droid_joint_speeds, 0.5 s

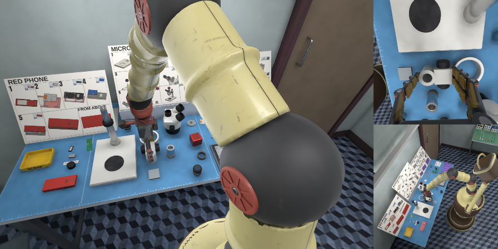R joints -25 16 35 93 0 36 109, 521 233 45, 0 0 -100, 99 11 0, 87. Torso joints 181. Base. Camera -13 137 695, 72 -9 -69, -11 -99 1

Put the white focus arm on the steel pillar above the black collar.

[0.00, -0.18, -0.12, 0.05, 0.01, 0.24, -0.61, 0.41, 0.000, 0.000, 0.000, 0.000]
